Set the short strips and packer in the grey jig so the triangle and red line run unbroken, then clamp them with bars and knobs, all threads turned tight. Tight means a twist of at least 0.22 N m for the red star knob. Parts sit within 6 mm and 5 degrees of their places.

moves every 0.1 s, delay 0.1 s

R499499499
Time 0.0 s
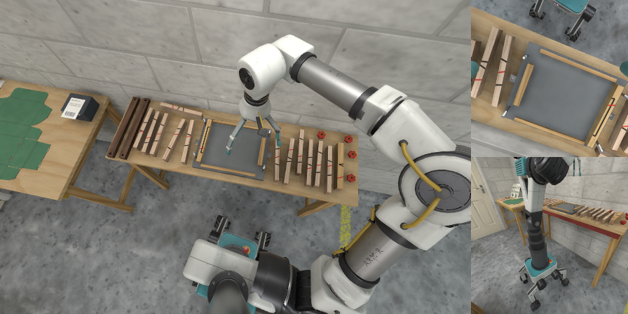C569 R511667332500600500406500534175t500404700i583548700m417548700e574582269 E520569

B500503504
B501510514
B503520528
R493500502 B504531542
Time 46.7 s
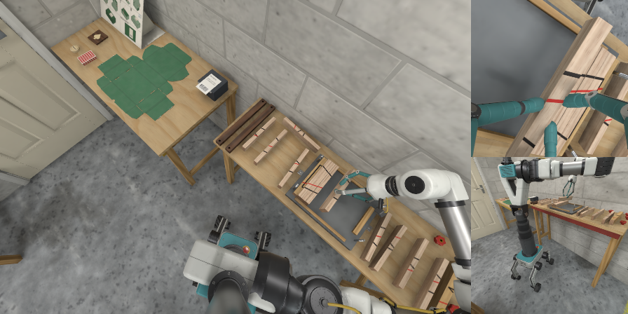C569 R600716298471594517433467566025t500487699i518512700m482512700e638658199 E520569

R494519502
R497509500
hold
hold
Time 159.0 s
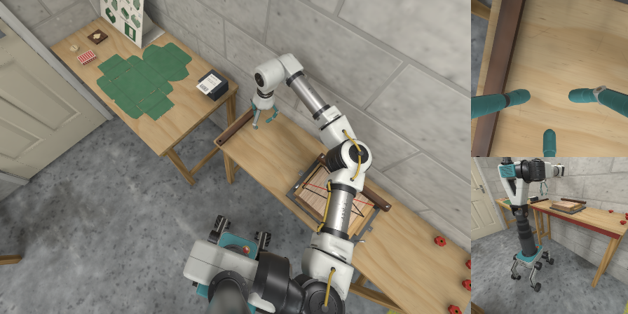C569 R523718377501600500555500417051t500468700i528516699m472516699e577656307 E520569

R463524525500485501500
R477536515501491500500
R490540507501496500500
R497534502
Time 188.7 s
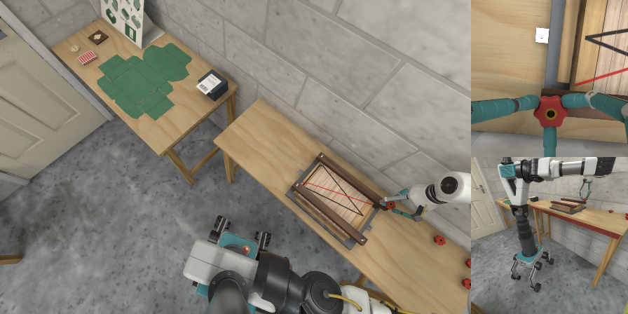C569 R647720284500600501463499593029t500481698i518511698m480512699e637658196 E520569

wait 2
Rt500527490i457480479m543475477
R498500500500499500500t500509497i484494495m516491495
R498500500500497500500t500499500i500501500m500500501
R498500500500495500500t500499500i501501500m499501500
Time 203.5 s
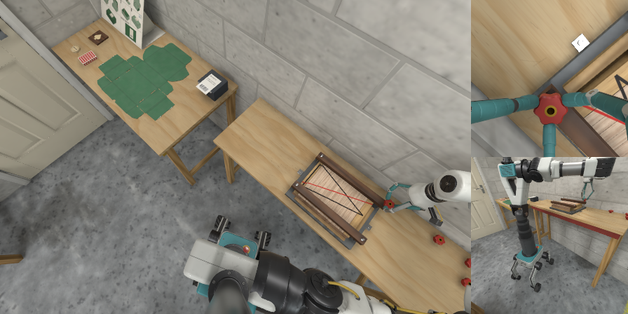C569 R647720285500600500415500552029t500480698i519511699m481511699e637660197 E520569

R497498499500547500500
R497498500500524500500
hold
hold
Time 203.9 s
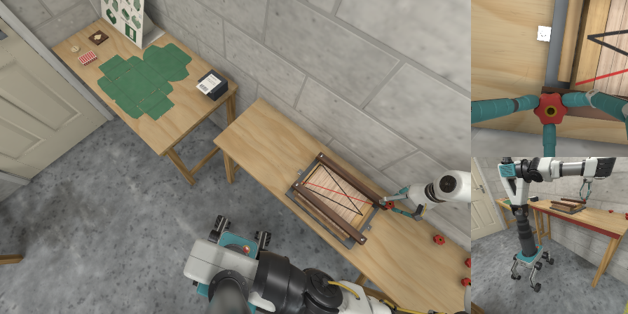C569 R647720285500600500462500592029t500480698i519511699m481511699e637660197 E520569

hold
Rt500531488i459476478m541478480
R497498500500498500500t500511497i485491495m515492495
R497498500500497500500t500499500i500500501m499500500
R497498500500495500500t500499500i501501500m499501500
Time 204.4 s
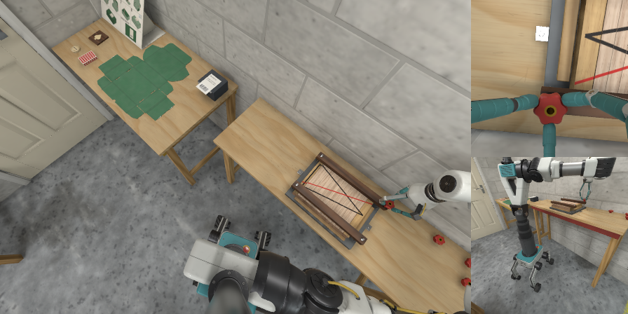C569 R647720285500600501462500592031t500479698i520511699m481511699e637660197 E520569

R498498500499489500500t500499500i501501500m499501500
R498498500499480500500t500499500i502501500m500501500
R498498500500463500500t500498500i503501500m499502500
R498498499500447500500m499502500
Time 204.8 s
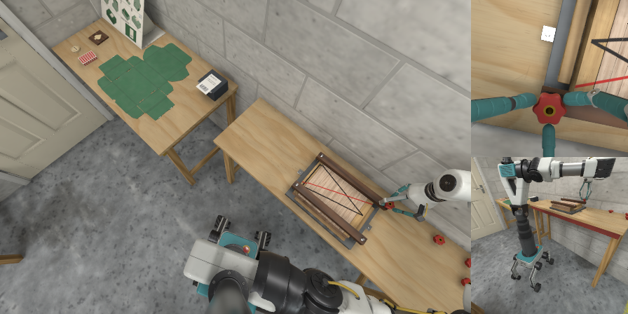C569 R647720285500600500447500585037t500476698i522513699m478512699e637660197 E520569

R498499499500435500500
R499499499500431500500
R499499500500430500500
R499498500500430500500i501501500m499500500
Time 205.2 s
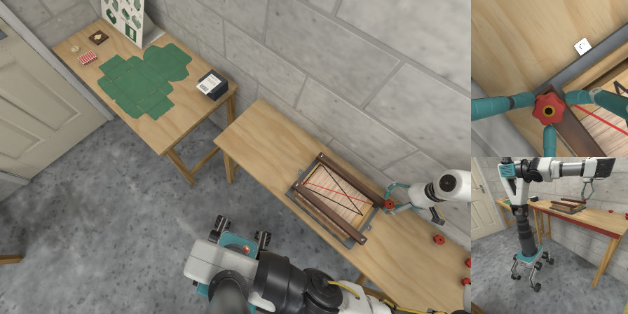C569 R647720285500600500401500514040t500474698i524513699m477514699e637660197 E520569

R499498500500430499500t500498500m498501500
R499498500501430499500t500497501i501501500
R498498499501430500500
R498498499500430500500
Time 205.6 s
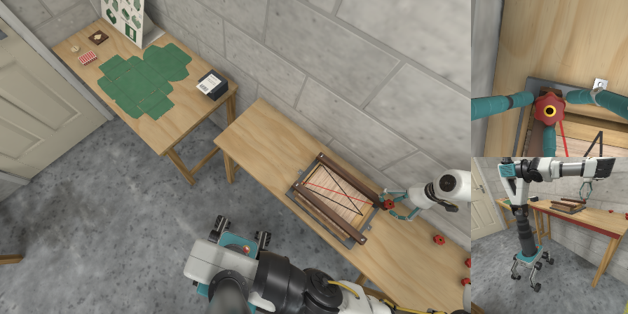C569 R647720285500600500418500443044t500472699i525514699m475514699e637661197 E520569

R498499499500430500500
R499499500500430500500t500499500
R499499500500430500500
R499498499500430499500
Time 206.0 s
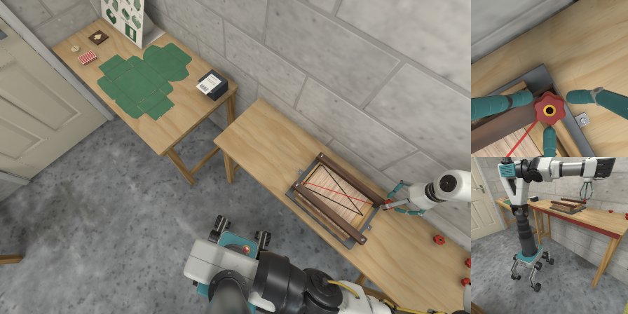C569 R647720285500600500500500400045t500471699i525515699m475515699e637661197 E520569

R498499499500430499500
R498498499500430500500
R498498500500430500500
R499498500500430500500
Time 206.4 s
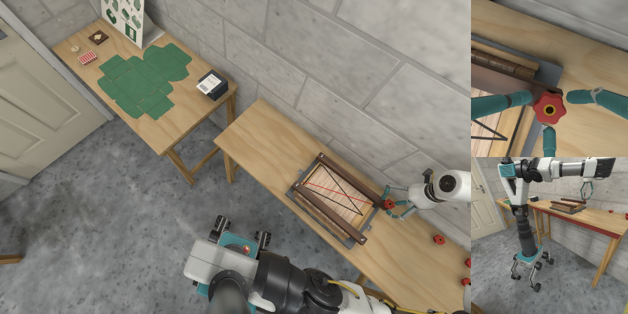C569 R647720285500600500575500434045t500470699i525515699m475515699e637660197 E520569

R499499500500430500500
R499498499500430500500
R499498500500430500500
R499498500500430500500
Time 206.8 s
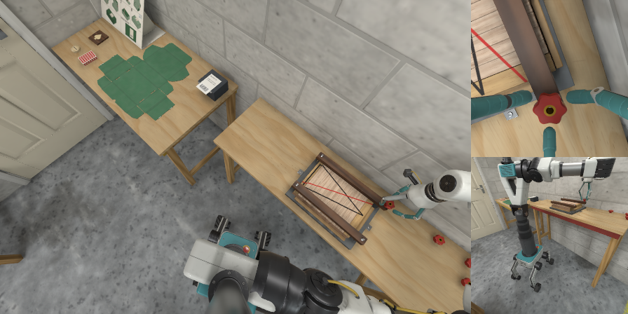C569 R647720285500600500599500513045t500470699i525515699m475515699e637660197 E520569

R498499500500429500500
R498499499500433500500
R498499499500453500500
hold
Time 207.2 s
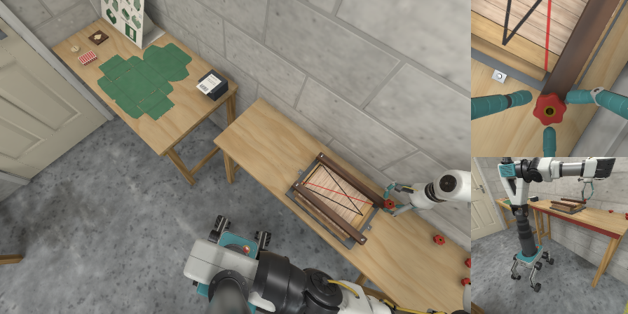C569 R647720285500600500566500575045t500470699i525515699m475515699e637661197 E520569

R499498500
hold
hold
hold
hold
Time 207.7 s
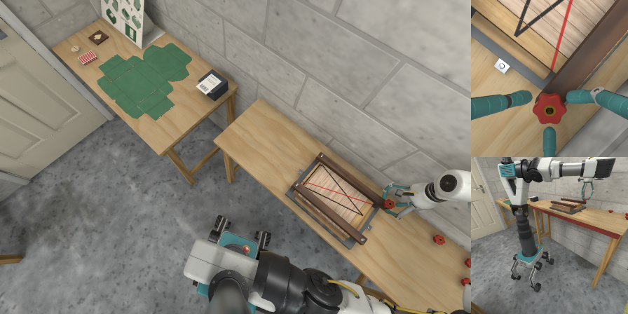C569 R647720285500600500557500582045t500470699i525515699m475515699e637661197 E520569

R499499500
R499500500
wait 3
Rt500502500i498499500m502499500
Rt500505500i496498500m504498500
Ri496498500m504498500
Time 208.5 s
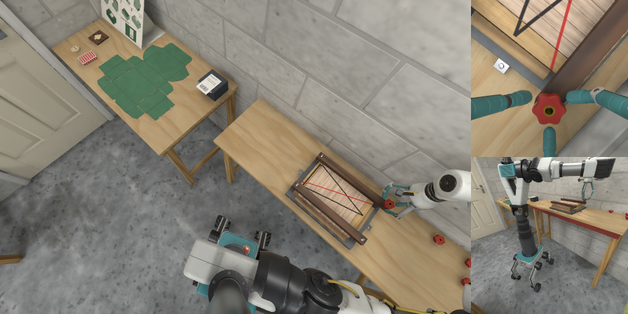C569 R647720285500600500557500582043t500472699i524514699m476514699e637661197 E520569

R498499499500501500500t500505500i496498500m504498500
Rt500499500i496497500m504498500
R499499500500503500500t500499500i496497500m504498500
R499499500500507500500t500509498i490494497m510494497
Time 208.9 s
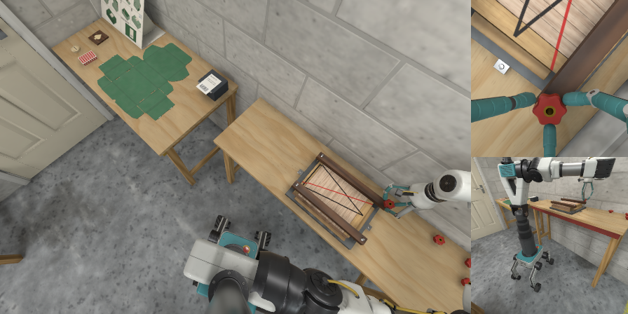C569 R647720285500600500557500582035t500475700i520512700m480512699e637661197 E520569

R499499500500515500500t500527491i470482487m530482487
R498498499500533499500t500541483i452473473m547472473
R499498499500552499500t500540482i450473471m548471471
R499498500500564500500t500531488i458480479m538474479
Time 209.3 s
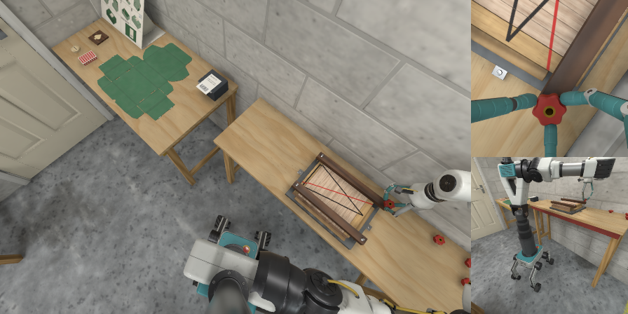C569 R647720285500600500577500564030t500479698i520508699m483513699e637661197 E520569

R499498500500569500500i456482479
R499498500500571500500t500535486i451479475m542470476
R499498500500571500500t500539483i447477470m547468471
R499498500500571500500t500541482i445475468m549466469
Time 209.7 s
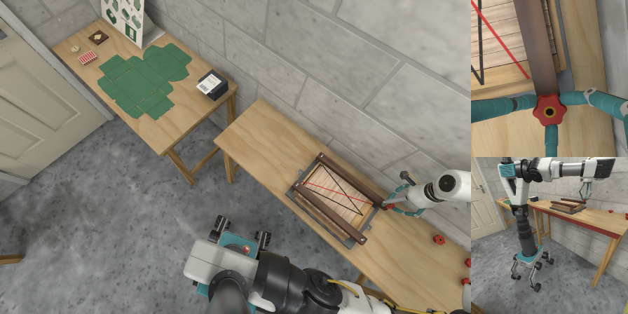C569 R647720285500600500599500487030t500479698i519509699m483513699e637661197 E520569

R499498499500571500500i445476468
R499497499500571500500t500534487i452481476m542470476
R499497499500571500500t500528490i458485481m536474481
R499498499500571500500t500530488i456483479m538472479
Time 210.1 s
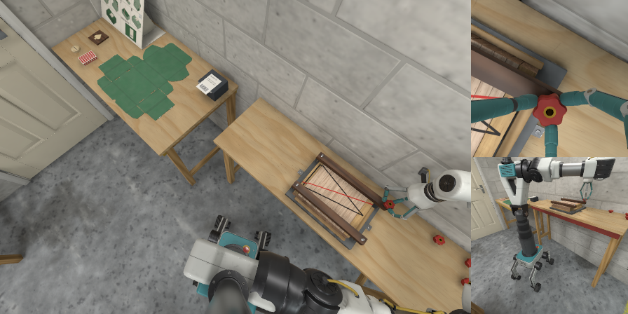C569 R647721285500600500563500422029t500479698i519509699m483512699e637661197 E520569

R498498499500571499500i456483479
R498498499500571499500m539473479
R498498499500571500500t500531489
R498498499501571500500
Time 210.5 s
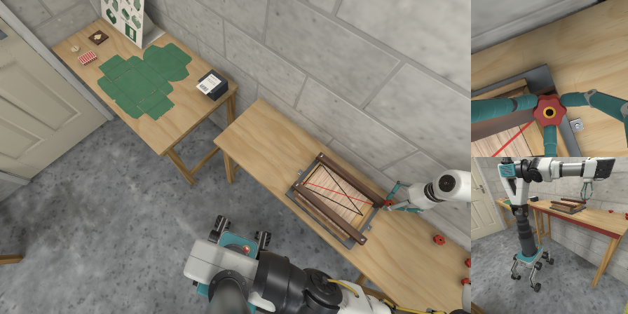C569 R647721285500600500482500402030t500479698i518510699m482512699e637661197 E520569

R498498499501571500500
R498498500500571500500
R498498500500571500500t500530489i456484479m540473479
R498498500500571500500
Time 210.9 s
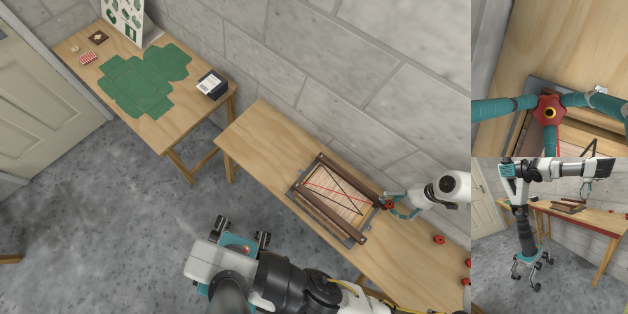C569 R647721285500600500414500450030t500479698i518510699m481512699e637661197 E520569

R498498500500571500500t500534487i451481475m545471475e501496499
R498498500500571500500t500538484i447478471m550468470
R498497501500571500500t500540482i445477468m552467467
R498498501500571500500
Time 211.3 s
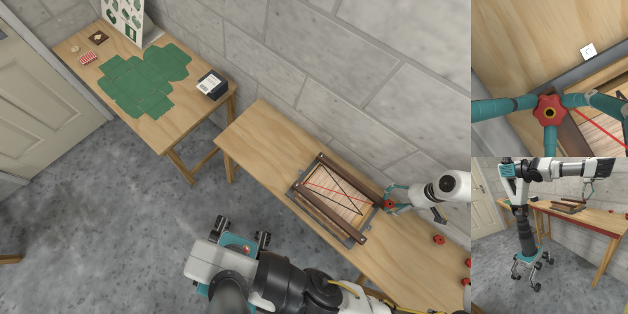C569 R647721285500600500410500543029t500479698i518510699m482512699e637660197 E520569

R498498501500567500500m551468469
R499497501500547499500
hold
hold
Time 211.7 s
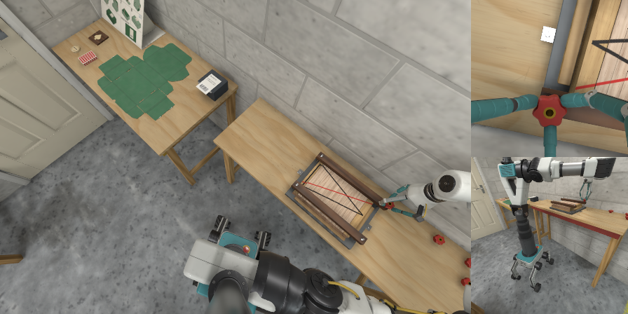C569 R647721285500600500459500591029t500479698i518510698m481512699e637660197 E520569

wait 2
Rt500530488i457480479m540475479
R499497501500499500500t500511497i484494495m515491495
R499497501500498500500t500499500i500501500m500500501
R499498500500495500500t500499500i501501500m499501500
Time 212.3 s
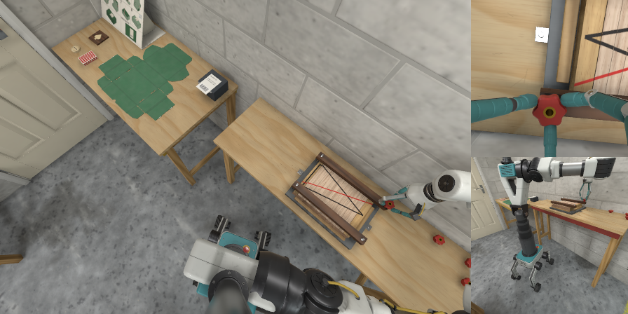C569 R647721285500600500461500592031t500478698i519510699m481512699e637660197 E520569

R499498500500489500500t500499500i501501500m499501500
R499498500500480500500t500499500i501501500m499501500
R499498500500463500500t500498500i502502500m498502500
R499499500500446500500
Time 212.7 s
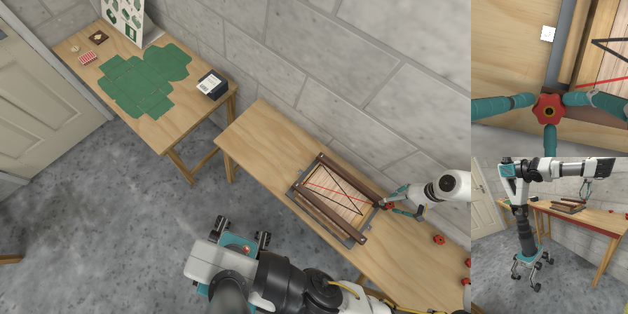C569 R647720285500600500447500585037t500475698i521512699m479513699e637660197 E520569

R499499499500435500500i502501500m497501500
R499499499500431499500t500499500i502501500
R498498499500429499500t500498501i502501500m498500500
R498498499500429500500i502501500
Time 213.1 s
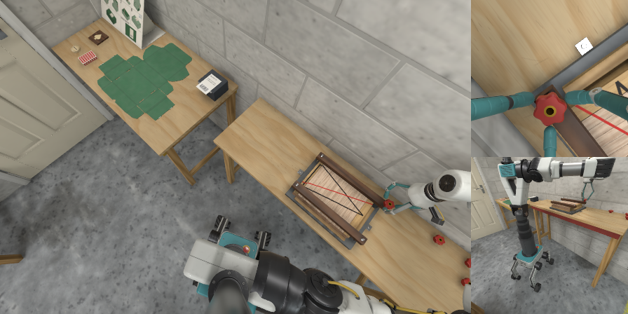C569 R647720285500600500401500513043t500473699i524514699m476515699e637660197 E520569

R498498499500429500500m499500500
R499498500500430500500t500499500
R499498500500430500500
R499498500500429500500
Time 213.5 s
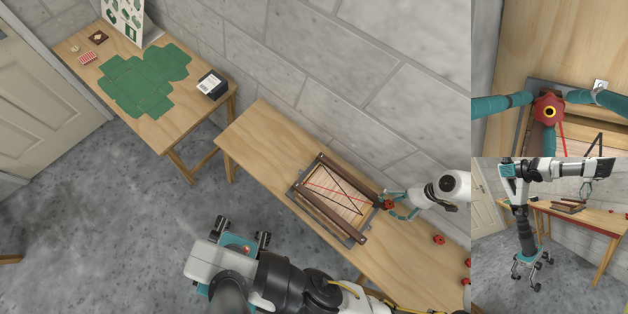C569 R647720285500600500419500442045t500471699i525514699m475515699e637660197 E520569

R499499500500429500500
R498499500500429500500
R498499499500430500500
R498498499500430500500
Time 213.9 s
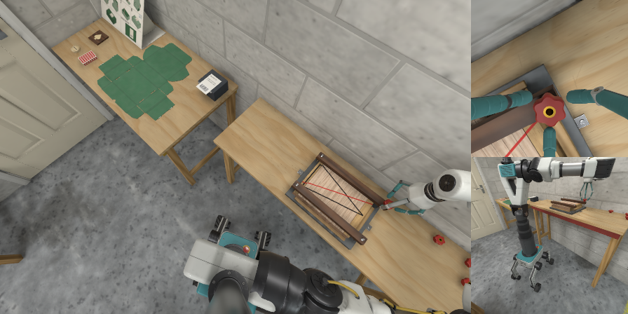C569 R647720285500600499502500400045t500471699i525514699m475515699e637661197 E520569

R499498499501430500500
R499498500501429500500
R499499500500429500500
R498499500500429500500
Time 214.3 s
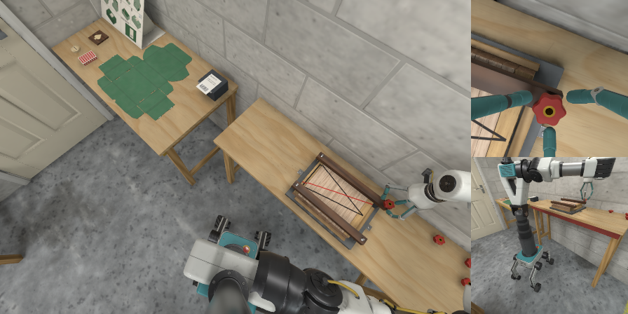C569 R647720285500600500569500428045t500471699i525514699m475515699e637660197 E520569

R498499499500429500500
R498498499500430500500
R499498499500430500500
R499498500500430500500
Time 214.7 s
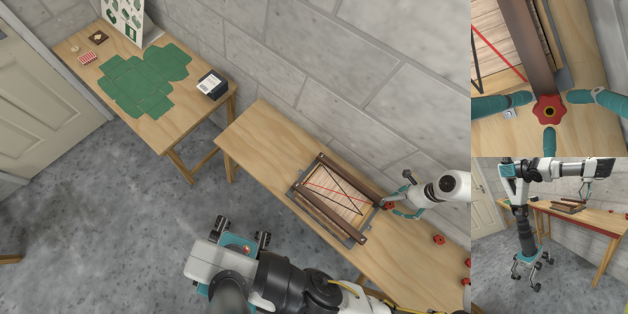C569 R647720285500600500599500516045t500471699i525514699m475515699e637661197 E520569

R499498500500429500500
R499498500500433500500
R498498500500453499500
R498499500500476500500
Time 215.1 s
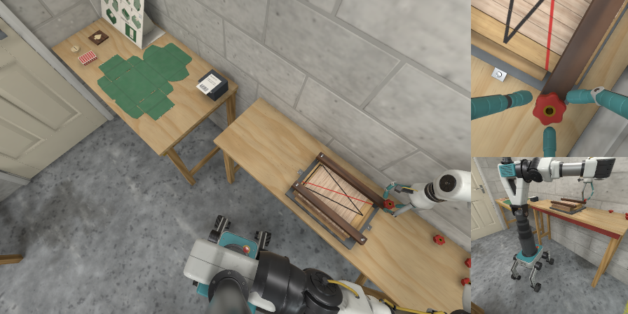C569 R647720285500600500559500581045t500471699i525514699m475515699e637661197 E520569

hold
hold
hold
Rt500502500i498499500m502499500
Rt500504500i496498500m504497500
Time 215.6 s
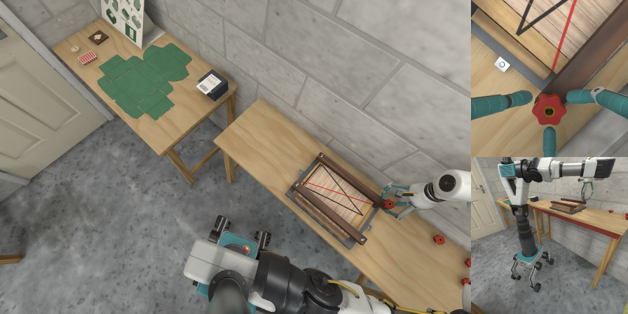C569 R647720285500600500553500585045t500471699i525514699m475515699e637661197 E520569

hold
R499499499500501499500t500504500i496498500m504498500
R499499499500502499500t500504500i496498500m504498500
R499498499500503500500t500504500i500500501m504498500
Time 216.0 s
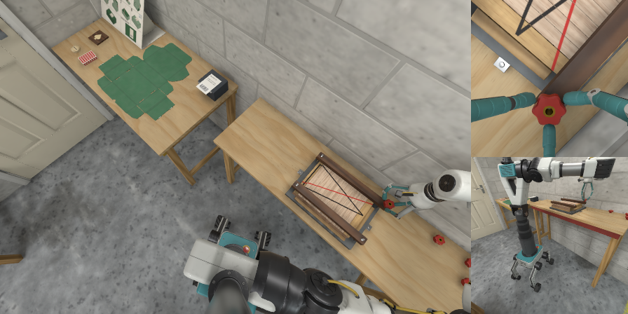C569 R647720285500600500554500584035t500476699i521512700m480512700e637661197 E520569

R499498500500507500500t500506498i491495497m509495497
R499499500500514500500t500523492i469482487m530482487
R498499500500532500500t500531488i459477480m539477480
R498498500501549500500m537477481
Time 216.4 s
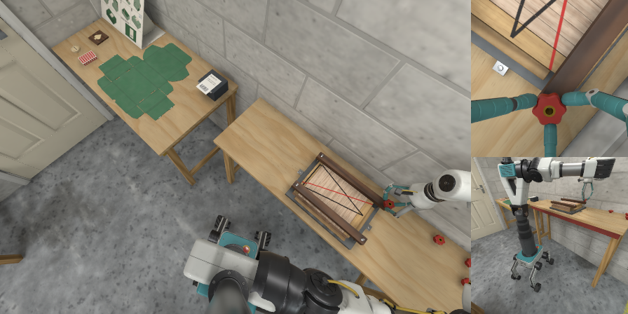C569 R647721285500600500564500577031t500478698i520511699m483512699e637661197 E520569

R498498500501561500500t500529489i462479482m536476482
R498498500500565500500i462478482
R499498500500566500500t500531488i460477480m538474480
R499498500500567500500t500529489i462478482m536475482
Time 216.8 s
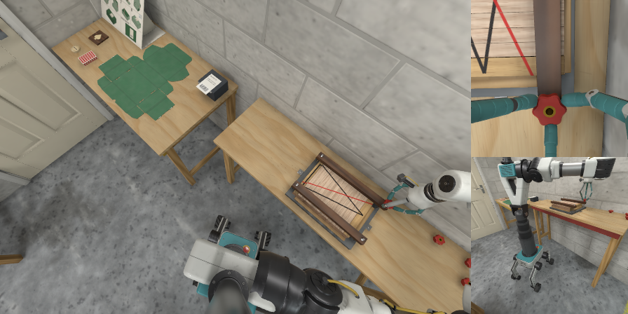C569 R647721285500600500600500506030t500479698i519511699m483512699e637661197 E520569

R499498500500567500500t500533487i458475478m541472478
R498498500500567500500t500537484i453473474m545470473
R498498500500566500500t500530488i461477480m537474480
R498498500500566500500t500529489i463478482m535475482
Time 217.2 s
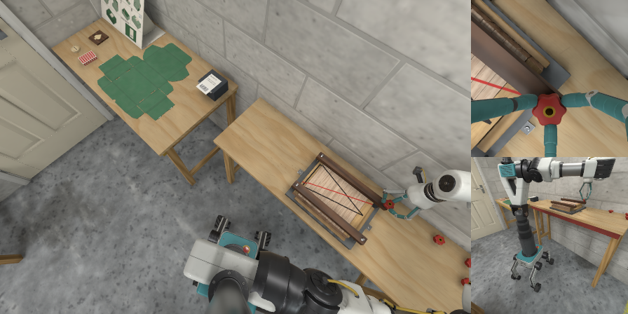C569 R647721285500600500580500440030t500479698i518512699m482512699e637661197 E520569

R499498500500567500500
R499498500500567500500
R499498500500567499500
R499498500500566499500
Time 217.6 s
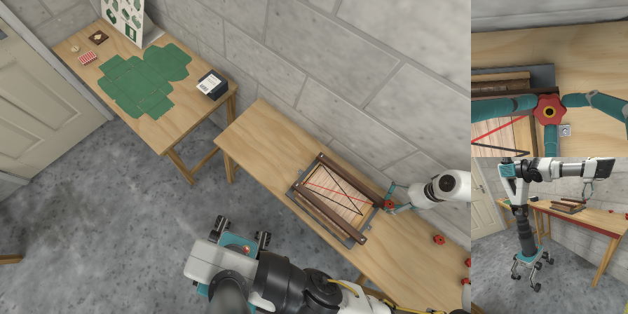C569 R647721285500600500511500401030t500479698i519512699m482512699e637661197 E520569

R499498500500567500500
R499498500501567500500t500530488i461476479m538473479
R499498500501567500500t500534486i456473475m543470475
R499498500500566499500t500538483i451470471m547467471
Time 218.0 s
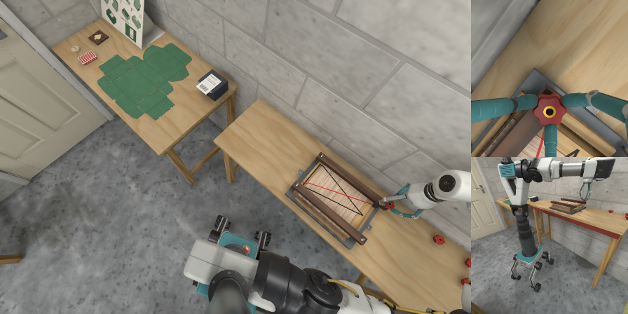C569 R647721285500600500436500423030t500479698i519512699m482512699e637661197 E520569

R499498500500566500500t500540482i449469469m549466469
R499498500500567500500
R499498499500567500500
R499498499500563500500
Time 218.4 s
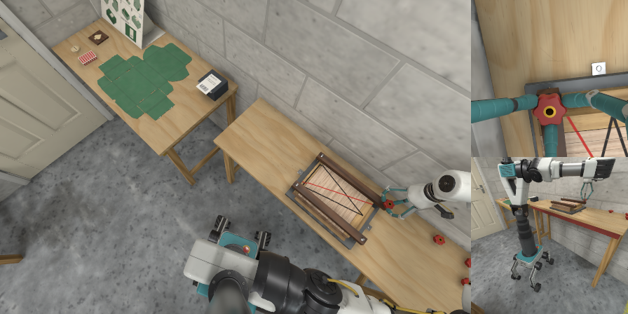C569 R647721285500600500400500493029t500479698i518512699m483512699e637661197 E520569

R499497500500544500500
R499497500500523499500t500533487i457473476m541469476
Rt500528490i463477481m534472481
Rt500530489i461475480m536471480
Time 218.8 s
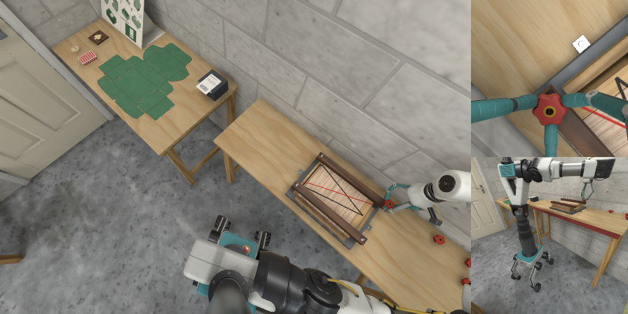C569 R647721285500600500409500541030t500479698i519512699m483512699e637661197 E520569

R499498499500500500500t500534486i456473475m541468475
Rt500539483i451470471m546466471
Rt500541482i449469469m548465469
Rt500531488i460475479m538473479
R499497500t500511497i486491495m514490495
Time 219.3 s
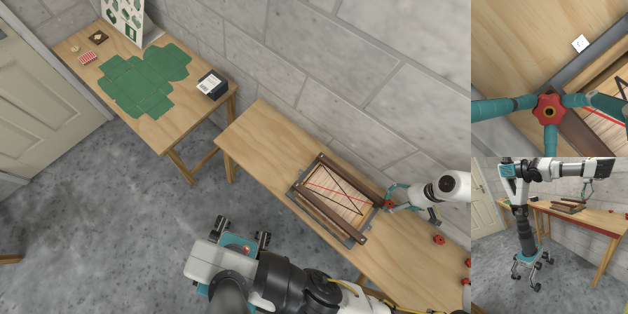C569 R647721285500600500409500542030t500479698i519512699m482512699e637661197 E520569

Rt500499500i501500500m499500500
Rt500499500i501500500m499500500
Rt500498500i501501500m499500500
Rt500498500i501500500m499500500
Rt500498500i501500500m498500500
Rt500499500
Rt500501500
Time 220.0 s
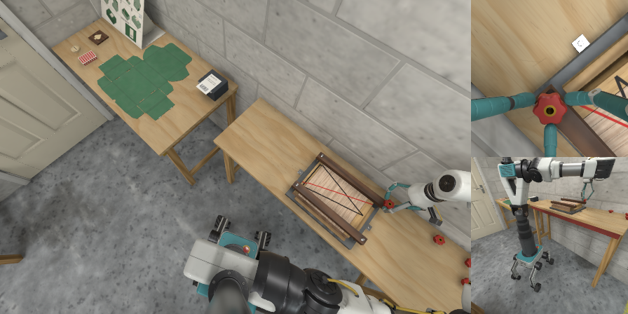C569 R647721285500600500409500541038t500475698i522513699m479513699e637661197 E520569

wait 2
R498497499
R498496499e501495500
R498493499
R499489499
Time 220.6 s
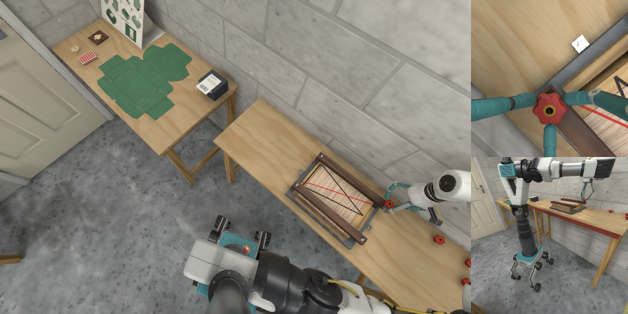C569 R647720285500600500409500541037t500476698i522513699m479513699e637661197 E520569

R502483496500497500500
R508478491500492500500t500499500i501501500m498501500
R519481479500480500500t500498501
R531489467500469500500t500497501i502501500m498501500
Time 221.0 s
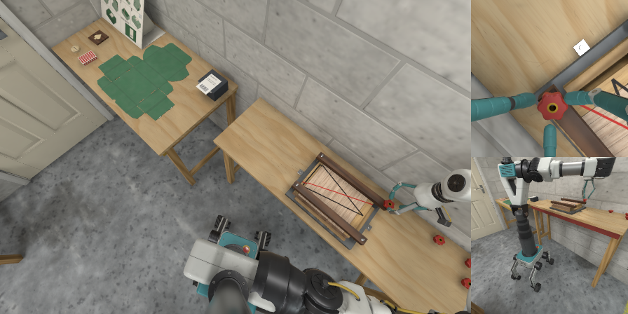C569 R650714282500600500405500532040t500475698i523514699m477514699e637658195 E520569

R540495458500461500500
R544498454500458499500t500498500i501500500m499500500
R545498453500456499500
R545498452500455499500
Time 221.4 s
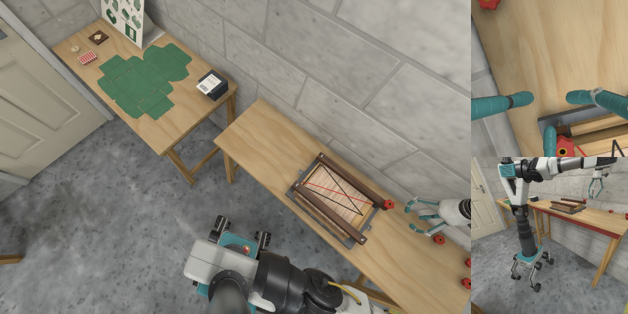C569 R663713269500600500400500491043t500472699i524514699m476514699e634649186 E520569

R546498452500455500500
R546498452500455500500
R545498453500455499500
R545498453500455499500
